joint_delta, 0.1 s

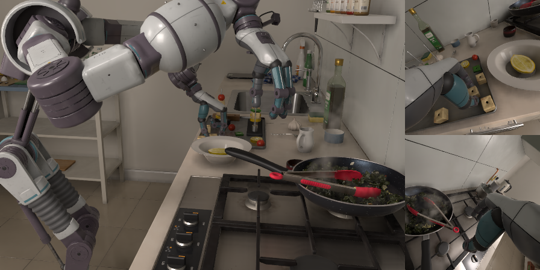R joints 75 74 -31 102 43 -115 80, 627 -656 269, -3 -1 -100, 25 -97 1, 76, tips 21 10 153, 30 106 155, 5 106 155. L joints 110 25 -107 119 40 -69 103, 599 -125 25, -3 -18 -98, -99 15 0, 12, tips 21 -35 154, 23 -81 156, 8 -54 93. Torso joints 489. Base. Camera 355 -1470 480, 14 94 -32, 99 -15 0

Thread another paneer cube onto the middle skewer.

R500500500500500500500501t500500500i500501500m500499500 L500500500500500500500488t501494498i500505498m500500498 B500500500
